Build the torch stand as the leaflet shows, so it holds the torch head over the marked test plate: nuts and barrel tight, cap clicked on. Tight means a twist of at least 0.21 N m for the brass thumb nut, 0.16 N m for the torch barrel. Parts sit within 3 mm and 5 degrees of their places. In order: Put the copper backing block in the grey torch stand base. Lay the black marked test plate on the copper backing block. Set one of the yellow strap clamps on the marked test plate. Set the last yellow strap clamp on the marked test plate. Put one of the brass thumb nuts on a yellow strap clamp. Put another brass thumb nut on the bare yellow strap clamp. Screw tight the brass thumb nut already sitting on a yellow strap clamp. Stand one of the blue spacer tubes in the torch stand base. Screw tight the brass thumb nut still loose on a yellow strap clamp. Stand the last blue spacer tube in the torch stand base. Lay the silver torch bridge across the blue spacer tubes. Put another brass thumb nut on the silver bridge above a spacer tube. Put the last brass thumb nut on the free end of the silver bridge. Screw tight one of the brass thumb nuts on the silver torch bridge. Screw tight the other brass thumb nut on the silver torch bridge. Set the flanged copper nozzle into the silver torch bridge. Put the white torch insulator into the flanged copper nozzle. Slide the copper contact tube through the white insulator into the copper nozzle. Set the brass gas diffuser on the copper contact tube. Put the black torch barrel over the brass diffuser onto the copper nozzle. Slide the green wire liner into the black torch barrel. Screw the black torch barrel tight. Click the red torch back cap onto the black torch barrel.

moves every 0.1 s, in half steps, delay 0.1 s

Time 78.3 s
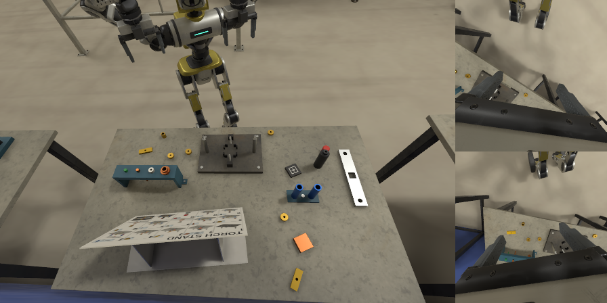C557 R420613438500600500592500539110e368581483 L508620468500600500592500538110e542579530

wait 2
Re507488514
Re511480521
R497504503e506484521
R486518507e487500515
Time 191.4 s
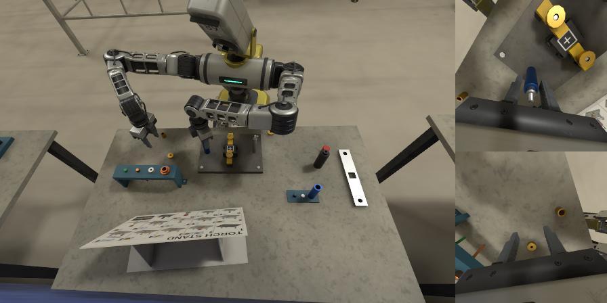C557 R408683388500600500533500594050e376625453 L468679379500600500547500412035e537619358

L515416498500494500500
L541408493500488500512e544448507
L574424485500478500500
L602450481500468500500
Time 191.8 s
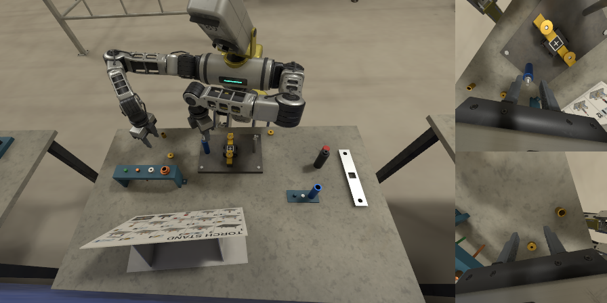C557 R408683388500600500533500594050e376625453 L472663379499600500551500414037e542611360

L618474479501464499500
L622486477501462499500
L622490474501462499500e626502518
L621494471501462499500e625508528
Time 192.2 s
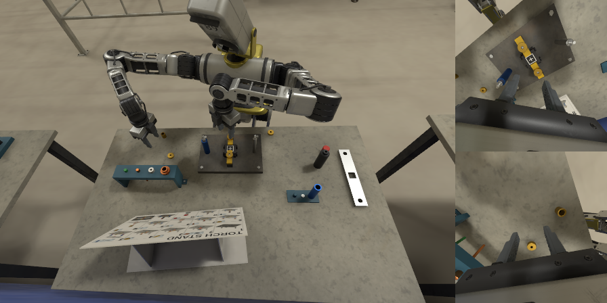C557 R408683388500600500533500594050e376625453 L495656374499600500571500429047e566609359

L621500466501460499500e621520535
L619504456500460497500e613528541
L614508449500460497500e601532546
L611512441501460499500e590536550
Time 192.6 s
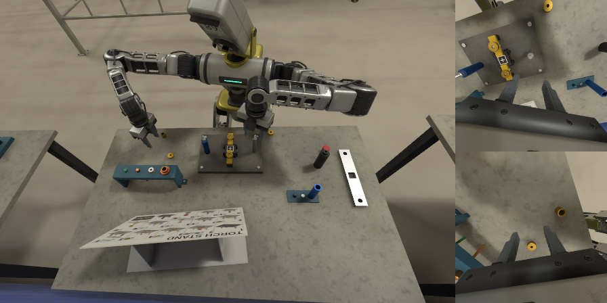C557 R408683388500600500533500594050e376625453 L521655366499600500588501453047e592612366

L605518433501460499500
L600524426501460499500
L596526422499462499500
L594528418499462499500
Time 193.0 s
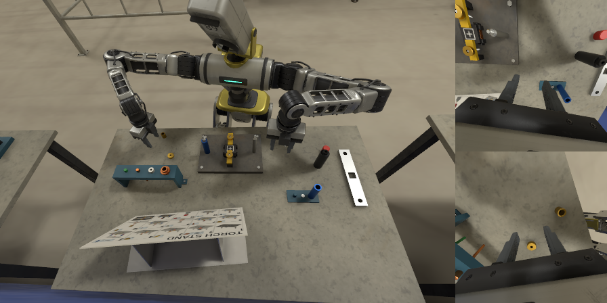C557 R408683388500600500533500594050e376625453 L543658352499600501598501480047e609620376

L591530415500462497500
L587534417500464497500
L583540421499466499500e509514508
L567542436499472499500e506508505
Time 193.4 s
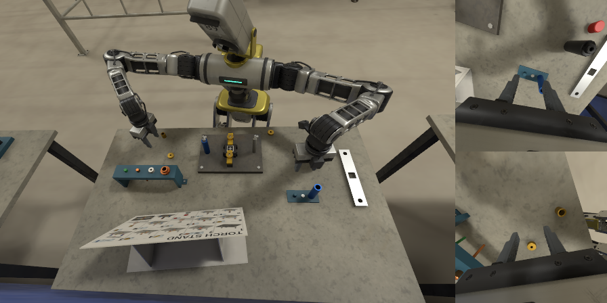C557 R408683388500600500533500594050e376625453 L560663337499600500600501504047e615626381

L540540461499484499500
L519530482499492499500
L507516493
hold
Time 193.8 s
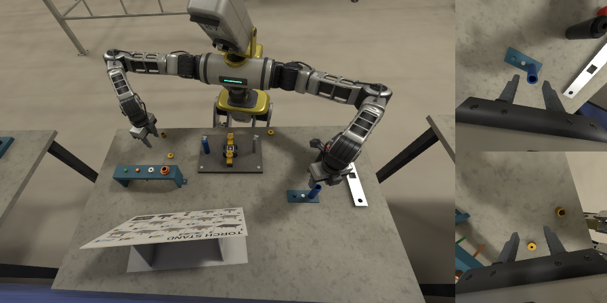C557 R408683388500600500533500594050e376625453 L571671326499600500598501521047e616628382

hold
hold
hold
L500510500
L501522499
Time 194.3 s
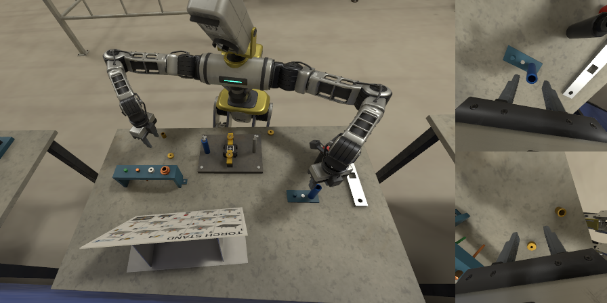C557 R408683388500600500533500594050e376625453 L572672325500600500598500522047e616628382

L503536500
L503544500
L501538499
L500526500
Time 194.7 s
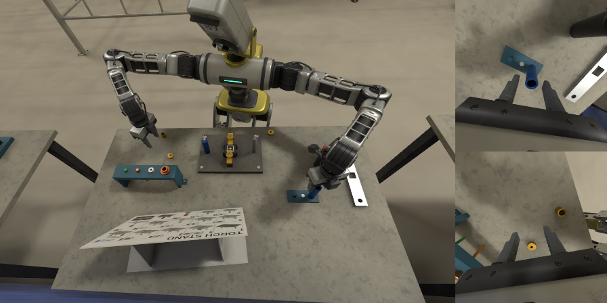C557 R408683388500600500533500594050e376625453 L572679325500600500598500522047e616630382

L500514500
hold
hold
L500500500500500500460
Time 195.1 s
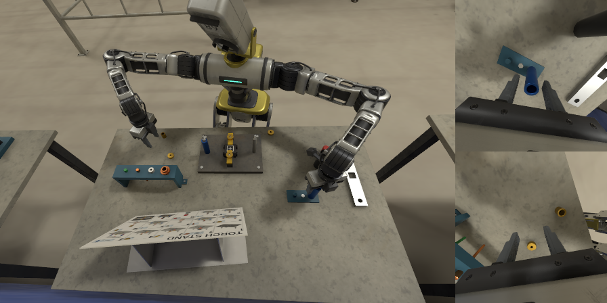C557 R408683388500600500533500594050e376625453 L572683325500600500598500522047e616631382

L500500500500500500460
L500500500500500500460
L500502500500500500490
L500500500500500500490
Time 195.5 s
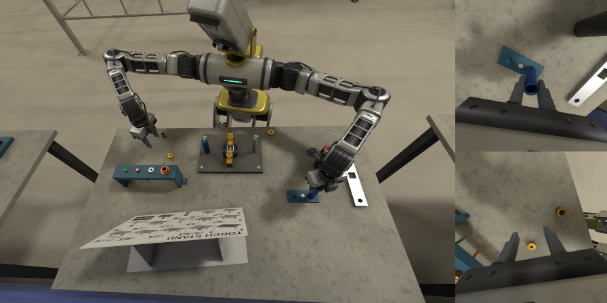C557 R408683388500600500533500594050e376625453 L572683325500600500598500522025e616631382

L500500500500500500490
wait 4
L500486500
L500466500
L499436499500502500500
L496414502
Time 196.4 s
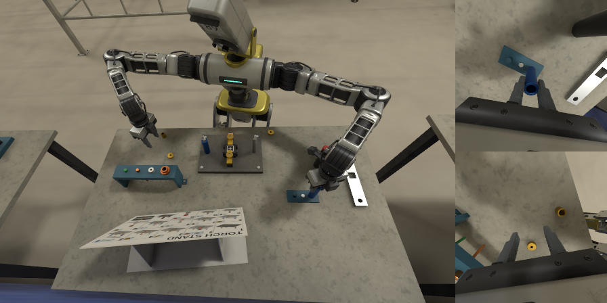C557 R408683388500600500533500594050e376625453 L572680325500600499598500522025e616631382

L482412505500508500500
L464428514501514499500e481472483
L439468521501524499500e479476481
L418506526500534500500
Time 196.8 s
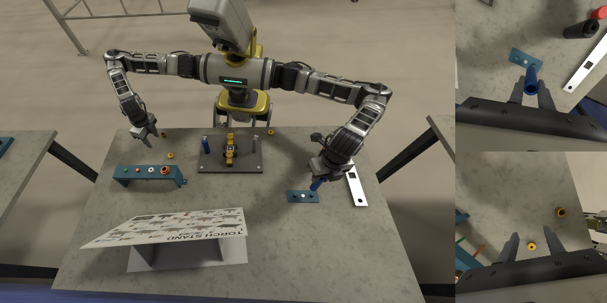C557 R408683388500600500533500594050e376625453 L569664326500600499598500517025e613625380

L407530530500538500500
L403536532501540501500
L404538533501540501500
L413534529500536500500
